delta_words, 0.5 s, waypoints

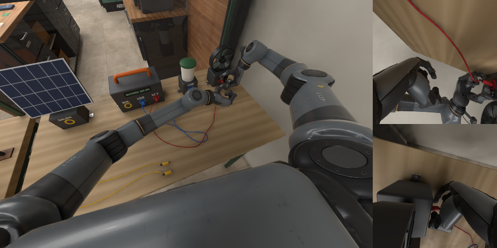R 214 508 609, -86 50 2, 49 85 -17, 12, tips 17 27 108, 26 65 109, 6 44 72, -13 40 65. L 210 429 460, 61 -8 79, -68 -56 47, 11, tips 17 -27 108, 26 -66 109, 6 -44 75, -13 -40 67. Base. Head -14 58. Camera 548, 0 85 53, 100 0 0

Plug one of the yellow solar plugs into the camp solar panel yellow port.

R right 2 near 4 close 1t500500500i500500500m500500503r500500502 L right 0 open 1t499500500i500500500m500500500r500501501 B500500501
